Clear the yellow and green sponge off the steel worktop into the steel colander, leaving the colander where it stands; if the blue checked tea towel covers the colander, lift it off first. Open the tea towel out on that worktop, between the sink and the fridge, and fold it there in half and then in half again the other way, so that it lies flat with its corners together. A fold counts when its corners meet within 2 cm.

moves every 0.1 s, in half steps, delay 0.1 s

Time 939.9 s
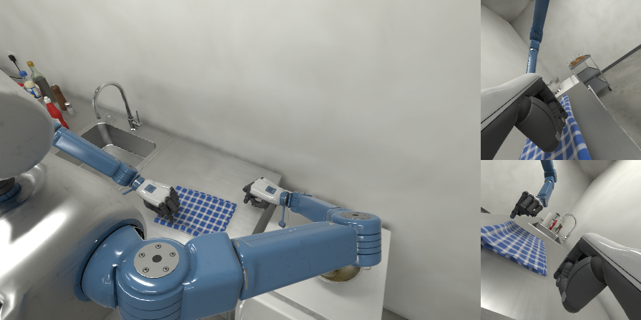C546 R515762433455585528428447545000t530562614i525566676m509562606r486557594l469555585e572649329 L429758410545586477423550539000t530437614i524432677m509438605r485442594l469445585e297650445

L467520512
L486530505
L496534500
L500532496
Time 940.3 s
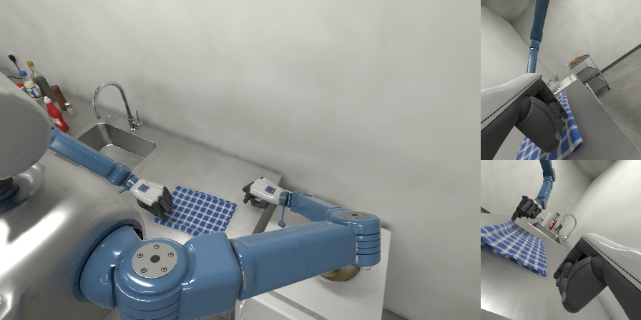C546 R515762433455585528428447545000t530562614i525566676m509562606r486557594l469555585e572649329 L424764412545586477423551539000t530437614i524432677m509438605r485442594l469445585e295653444

L500526498
hold
L498498498
L498478498
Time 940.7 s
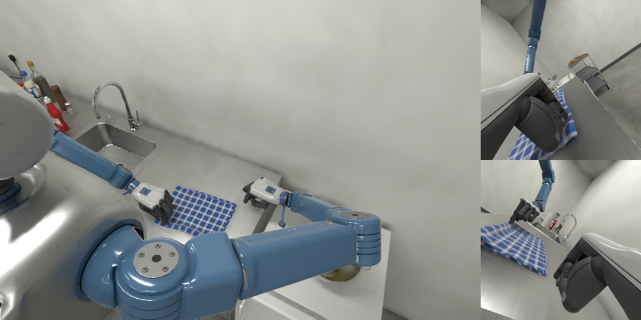C546 R515762433455585528428447545000t530562614i525566676m509562606r486557594l469555585e572649329 L424767412545586477423551539000t530437614i524432677m509438605r485442594l469445585e296655443

L500462498
L510454496
L523458489
L549474480
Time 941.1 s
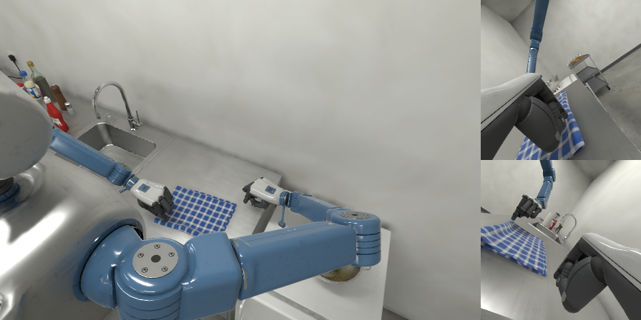C546 R515762433455585528428447545000t530562614i525566676m509562606r486557594l469555585e572649329 L425760411545586477423550539000t530437614i524432677m509438605r485442594l469445585e295651444

L571490471
L582496464
L584498464
L571502469
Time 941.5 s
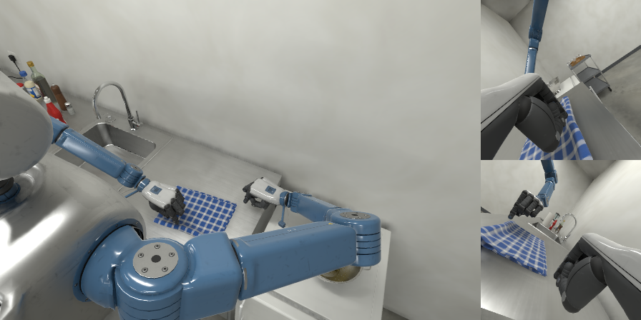C546 R515762433455585528428447545000t530562614i525566676m509562606r486557594l469555585e572649329 L440758405544587477423550539000t530437614i524432677m509438605r485442594l469445585e304654448

L555506475
L529518485
L510528494
L498534498
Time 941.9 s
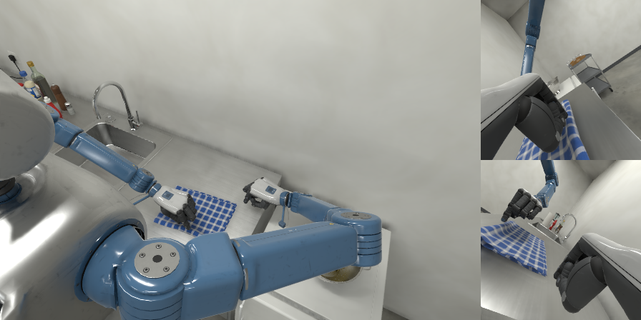C546 R515762433455585528428447545000t530562614i525566676m509562606r486557594l469555585e572649329 L451762401544587477423550539000t530437614i524432677m509438605r485442594l469445585e315661450

L498534498
L498526498
L498510500
R498498498 L498496500
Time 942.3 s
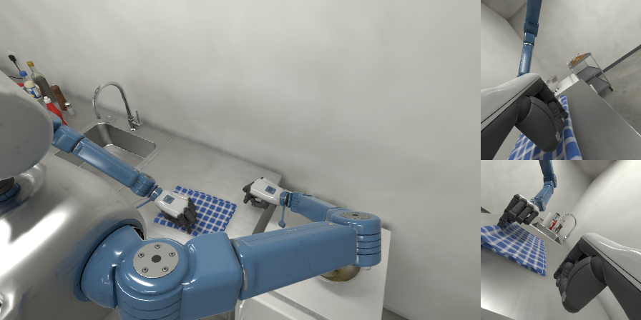C546 R515762433455585528428447545000t530562614i525566676m509562606r486557594l469555585e572649329 L451767401545586477423550539000t530437614i524432677m509438605r485442594l469445585e316666448

L498480498
L498462498
L504452498
L525460489
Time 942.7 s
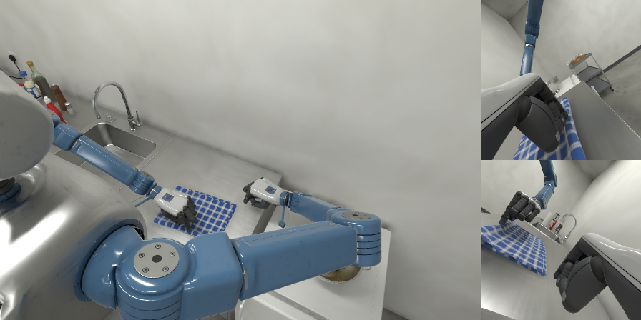C546 R515762433455585528428447545000t530562614i525566676m509562606r486557594l469555585e572649329 L451761401545586477423550539000t530437614i524432677m509438605r485442594l469445585e314661449

L547478476
L553498475
L541512482
L522524489
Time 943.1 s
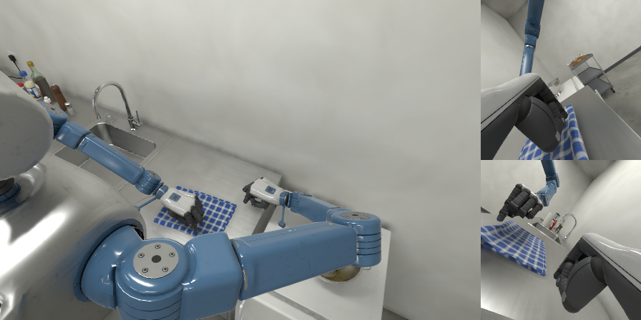C546 R515762433455585528428447545000t530562614i525566676m509562606r486557594l469555585e572649329 L460759398544587477423550539000t530437614i524432677m509438605r485442594l469445585e321663451

L504528494
L496532498
L496530498
L498520500
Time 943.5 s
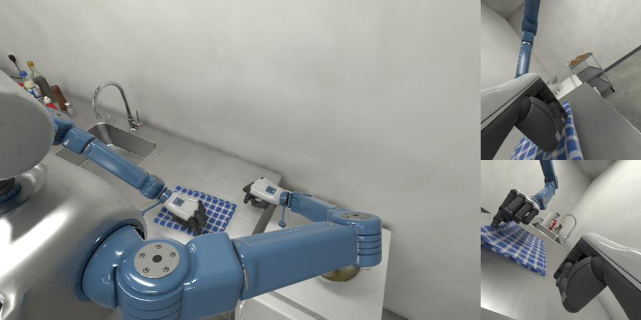C546 R515762433455585528428447545000t530562614i525566676m509562606r486557594l469555585e572649328 L462766397544586477423550539000t530437614i524432677m509438605r485442594l469445585e325668450

L498506500
L498486500
L498470500
L500456502
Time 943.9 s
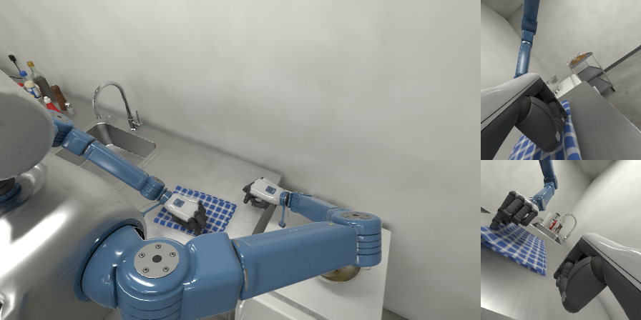C546 R515762433455585528428447545000t530562614i525566676m509562606r486557594l469555585e572649329 L462766397545586477423550539000t530437614i524432677m509438605r485442594l469445585e325670449

L504452510
L518468533
L529486555
L524496543
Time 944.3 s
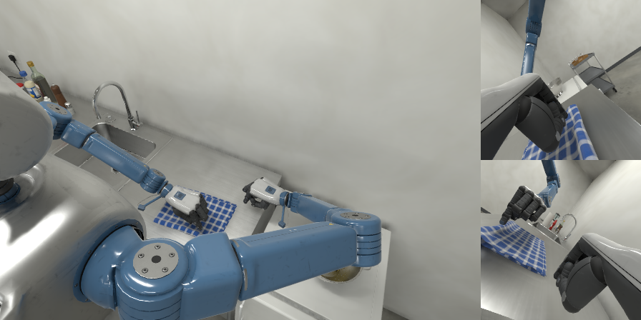C546 R515762433455585528428447545000t530562614i525566676m509562606r486557594l469555585e572649329 L465758402545586477423550539000t530437614i524432677m509438605r485442594l469445585e325663452

hold
hold
L496498496
L500498504
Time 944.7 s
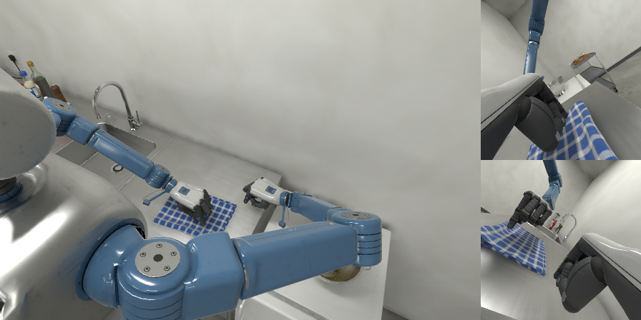C546 R515762433455585528428447545000t530562614i525566676m509562606r486557594l469555585e572649328 L467758406545586477423550539000t530437614i524432677m509438605r485442594l469445585e329661454

L518500535
L537500570
L550498588
L550500590
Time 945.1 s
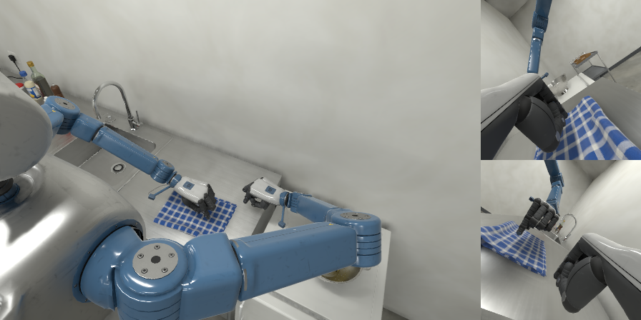C546 R515762433455585528428447545000t530562614i525566676m509562606r486557594l469555585e572649329 L474758418545586477423551539000t530437614i524432677m509438605r485442594l469445585e337658456

L550498586e571476515
L546498584e571482511
L544496582
L542498576
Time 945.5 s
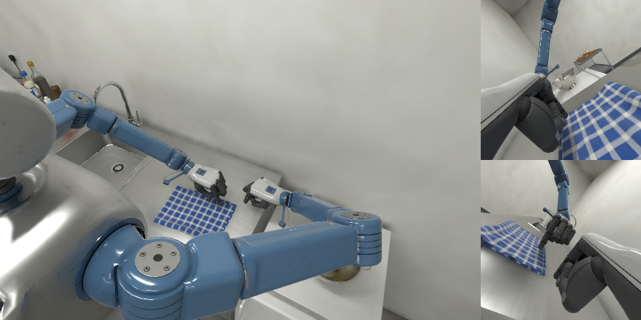C546 R515762433455585528428447545000t530562614i525566676m509562606r486557594l469555585e572649328 L483759435545586476423551539000t530437614i524432677m509438605r485442594l469445585e347654459

L533498559
L520498539
L507498518
hold
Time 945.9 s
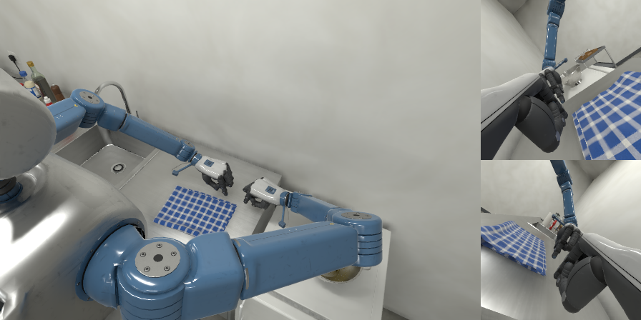C546 R515762433455585528428447545000t530562614i525566676m509562606r486557594l469555585e572649328 L490758446544586476423550539000t530437614i524432677m509438605r485442594l469445585e356653459

hold
hold
R499482488 L486488503
R503466476 L474476509
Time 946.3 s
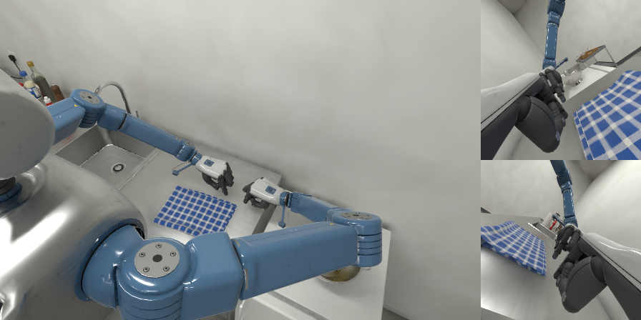C546 R515762433455585528428447545000t530562614i525566676m509562606r486557594l469555585e572649328 L489758446545586477423550539000t530437614i524432677m509438605r485442594l469445585e357653459

R508444462 L459460516
R508430450502498500500 L445452519
R509422443 L437444523
R509422439498500500500 L433442525
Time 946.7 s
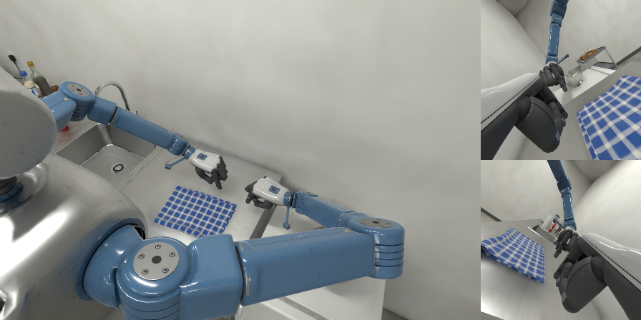C546 R517750424455585529428447545000t530562614i525566676m509562606r486557594l469555585e577641319 L480750450545586478423550539000t530437614i524432677m509438605r485442594l469445585e348647461

R509428439496504500500 L431442525
R509436441496508500500 L429446523498500502500
R506450448494518498500 L429450517498492504500
R502458456490530496500 L431454515500484508500
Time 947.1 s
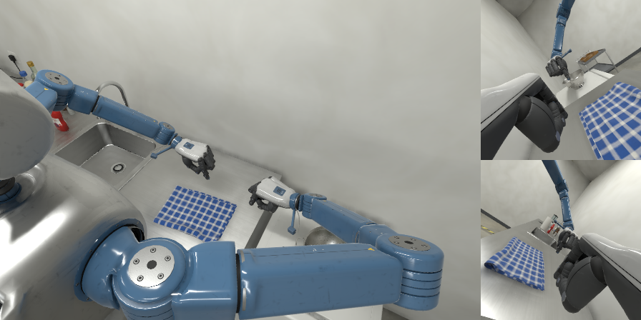C546 R520734411459586530431449552000t530562614i525566676m509562606r486557594l469555585e582628297 L464737456545587479421549537000t530437614i524432677m509438605r485442594l469445585e330634461

R500464456488534495500 L430458511500476510500
R500464458490534492500 L430460507501472512500
R500468456490534492500 L428462505501470512500
R500468456490534494500 L430464507501470512500
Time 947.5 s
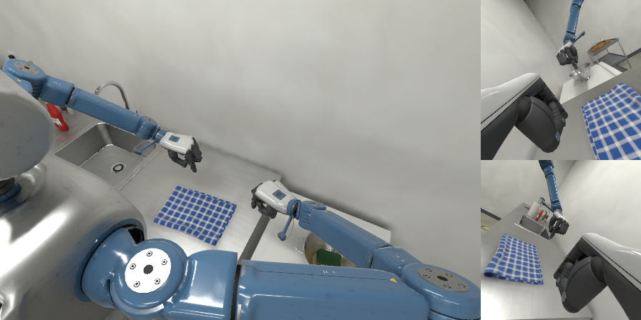C546 R521728404470590532443457570000t530562614i525566676m509562606r486557594l469555585e583623282 L451730458542590487413543523000t530437614i524432677m509438605r485442594l469445585e316626458

R500472460492530494500 L436470507501472512500
R498474466492528494500 L444472505502476510500
R501476472494524494500 L450476504502480510500
R501478478496520496500e495484476 L458480504500482508500
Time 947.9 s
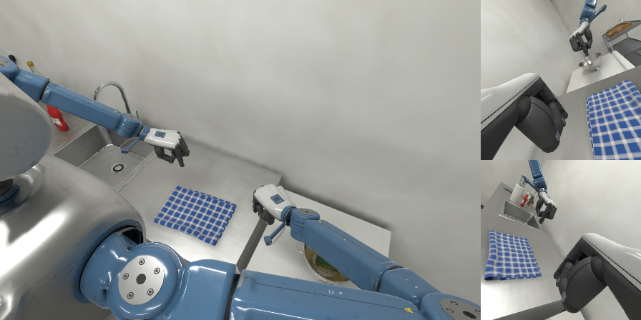C546 R522723396481593532460463584000t530562614i525566676m509562606r486557594l469555585e581617268 L438724460537593496407537504000t530437614i524432677m509438605r485442594l469445585e301617452

R499484478494518496500e495496472 L464482502500484508500
R499488478492516496500e495508470 L466484502500486508500
R497486474492516496500e490514464 L464482502500486508500
R498478468494522496500 L456476504500480508500
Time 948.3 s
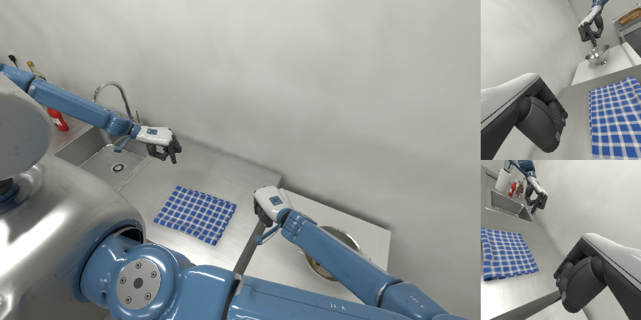C546 R523720391488595529470468590000t530562614i525566676m509562606r486557594l469555585e579617260 L430720461532595500406532493000t530437614i524432677m509438605r485442594l469445585e293610448

R500474466494526494500 L450474504502478510500
R499478470494522494500 L458478502502482508500
R499486480496516496500 L472486501500488506500
R500494494 L486496501
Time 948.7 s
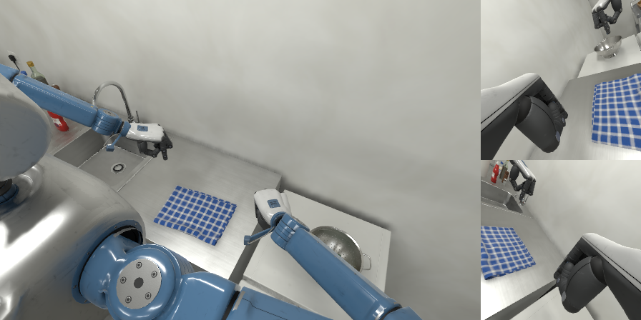C546 R523716384495596526485473595000t530562614i525566676m509562606r486557594l469555585e576621249 L421716461527596506406528479000t530437614i524432677m509438605r485442594l469445585e286604443

hold
hold
R498498498
hold
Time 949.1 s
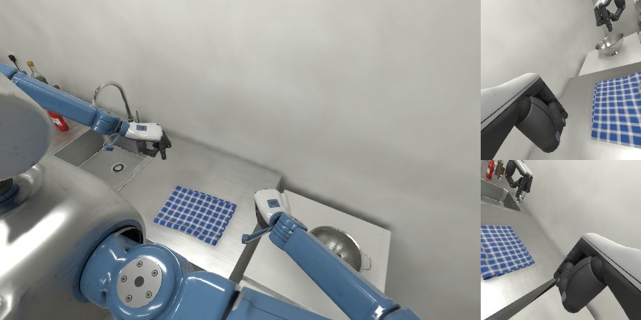C546 R523716385496597526486474596000t530562614i525566676m509562606r486557594l469555585e575621248 L420716462526596505406526478000t530437614i524432677m509438605r485442594l469445585e286602442

hold
R498496494 L498494496
R498496494 L498496496
hold
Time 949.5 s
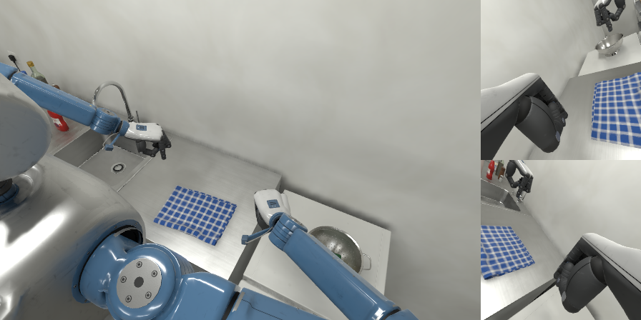C546 R523715384496596526486474596000t530562614i525566676m509562606r486557594l469555585e575621247 L420715462526596505406526478000t530437614i524432677m509438605r485442594l469445585e286602442

hold
R500498498
L498498498
Rt500501501i499504501
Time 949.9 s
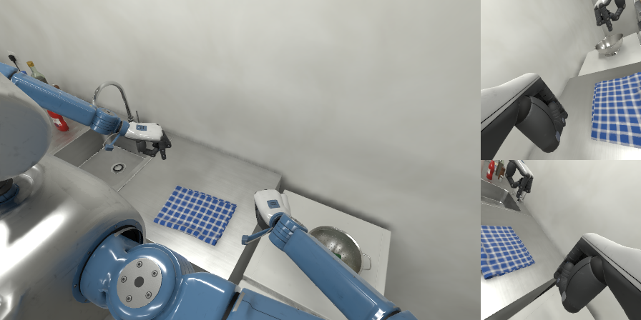C546 R523715384496596526486474596000t530562614i525566676m509562606r486557594l469555585e575622247 L420716462526596505406526478000t530437614i524432677m509438605r485442594l469445585e286602442

Rt499500518i498521505m499501510r500499504
Rt496481550i497541507m498514542r499498526l501497514
R498498498t492443561i499564503m497553566r497529566l499508548
Rt493426541i502561497m498582557r496579572l494550567
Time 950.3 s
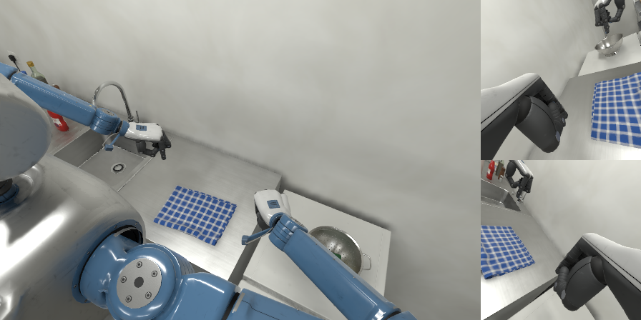C546 R523715384496596526486474596003t527556649i523593682m507566634r486553611l469552594e575622247 L420715461526596505406526478000t530437614i524432677m509438605r485442594l469445585e286602442

Rt496447514i506540495m499572529r498583549l489589546
Rt499473498i505521496m500539505r499558513l495575515
Rt500490498i504512497m500513500r500523498l498539494
Ri502506498r500514498l500516493
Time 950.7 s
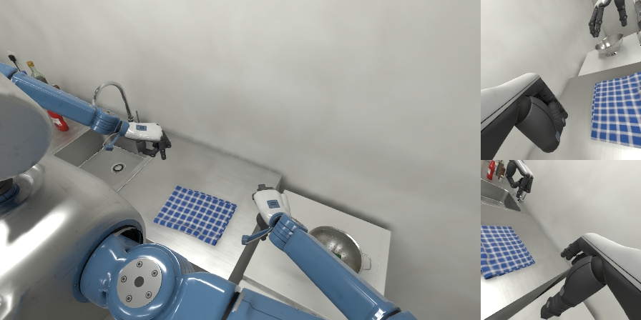C546 R523715384496596526486474596136t522488676i529646678m506648678r482641674l461638651e575622247 L420715462526596505406526478000t530437614i524432677m509438605r485442594l469445585e286602442

Rr500509499
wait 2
Li500499500
Lt499499513i499486504m500500508r500501501
Lt497512542i498462507m499494532r500502521l501503508
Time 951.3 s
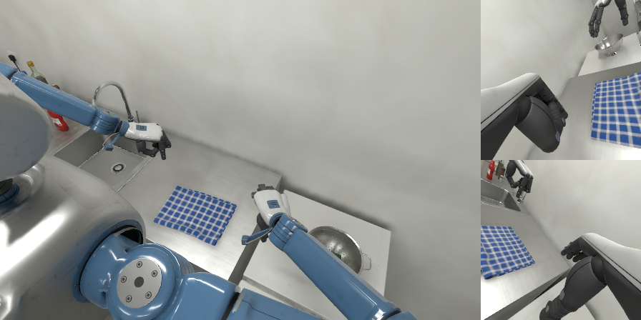C546 R523715384496596526486474596136t522485675i530648677m506649678r482650673l460646647e575622247 L420715462526596505406526478000t530437614i525433676m509438605r485442594l469445585e286602442

Lt493545560i502434503m497461561r498483557l500498540
Lt493569547i505441498m497429562r497440575l495462566
Lt495566520i506463496m498421537r497406553l489414553
Lt498537501i504479495m501458512r499433521l492413520
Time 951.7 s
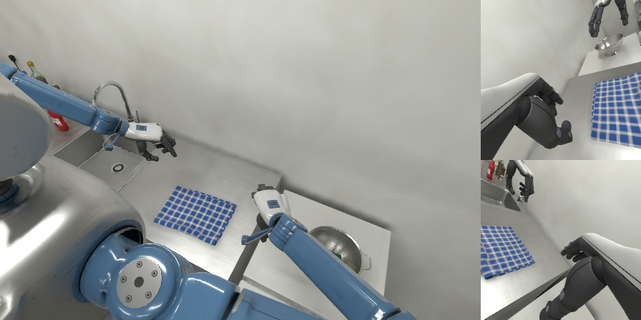C546 R523715384496596526486474596136t522485675i530648677m506649678r482650673l460646647e575622247 L420716462526596505406526478067t523476675i526372682m505404667r484427653l468443627e286602442

Lt499515497m500477499l497450496
Lm500492499r500489498l500482492
Ll501493497
hold
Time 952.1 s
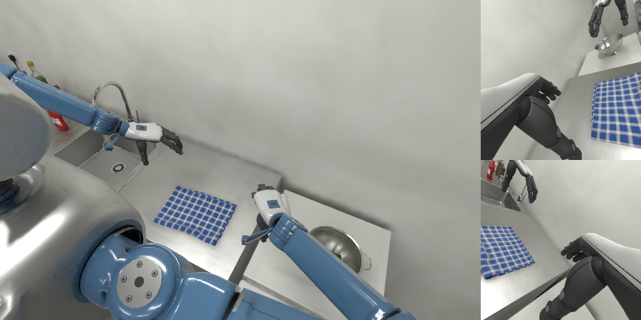C546 R523715384496596526486474596136t522485675i530648677m506649678r482650673l460646647e575622247 L420715462526596505406526478136t521515675i529352677m506353678r482358674l459358648e286602442

Ll500498499
Lr500499500
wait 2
Ll500501501
hold
Ll501500500
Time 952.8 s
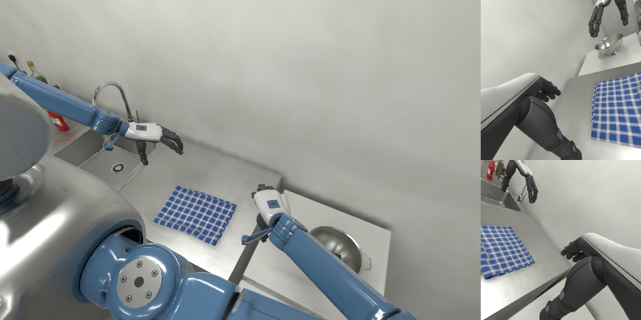C546 R523715384496596526486474596136t522485675i530648677m506649678r482650673l460646647e575622247 L420715462526596505406526478136t521516675i530352677m505351678r482350673l460353646e286602442

Ll500499500
hold
hold
hold
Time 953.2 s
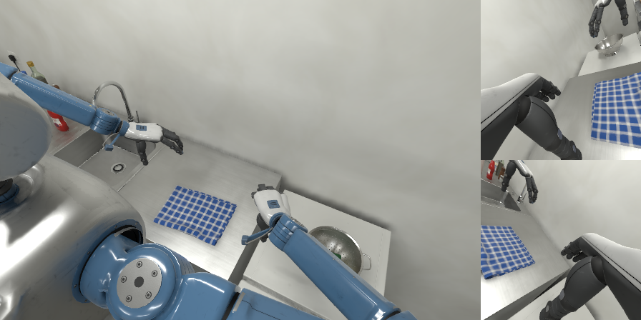C546 R523715384496596526486474596136t522485675i530648677m506649678r482650673l460646647e575622247 L420715462526596505406526478136t521516675i530352677m505351678r482350673l460353646e286602442

hold
hold
hold
hold
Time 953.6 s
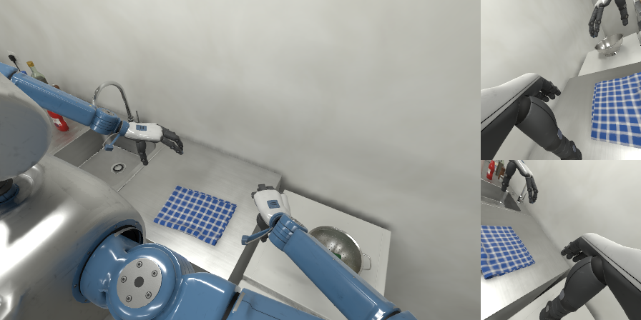C546 R523715384496596526486474596136t522485675i530648677m506649678r482650673l460646647e575622247 L420715462526596505406526478136t521516675i530352677m505351678r482350673l460353646e286602442

hold
hold
hold
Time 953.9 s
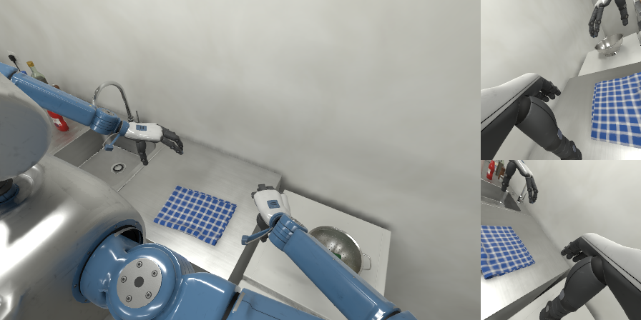C546 R523715384496596526486474596136t522485675i530648677m506649678r482650673l460646647e575622247 L420715462526596505406526478136t521516675i530352677m505351678r482350673l460353646e286602442

hold
hold
hold
hold
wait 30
done
